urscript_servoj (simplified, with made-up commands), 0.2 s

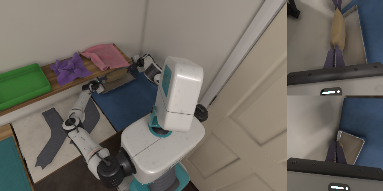R joints 105 -13 134 64 -80 -48 21, 730 -284 77, 60 20 -77, -79 -2 -61, 4. L joints 74 12 -86 51 -75 22 -75, 725 -70 79, 54 -69 -48, -77 -19 -61, 5. Torso joints 294. Base. Camera -114 309 1020, 45 -44 -77, -58 -80 12
right: servoj([1.8364, -0.2239, 2.3428, 1.1240, -1.3896, -0.8327, 0.3714])
right: rq_move(246)
left: servoj([1.2958, 0.2026, -1.5045, 0.8975, -1.3139, 0.3897, -1.3046])
left: rq_move(246)
set_torso([0.294])
set_base([0.000, 0.000, 0.0000])

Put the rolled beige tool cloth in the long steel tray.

right: servoj([1.7881, -0.2396, 2.3005, 1.1238, -1.3177, -0.8461, 0.3467])
right: rq_move(244)
left: servoj([1.2612, 0.1947, -1.4905, 0.8797, -1.3051, 0.3764, -1.3482])
left: rq_move(244)
set_base([0.000, 0.000, -0.0001])
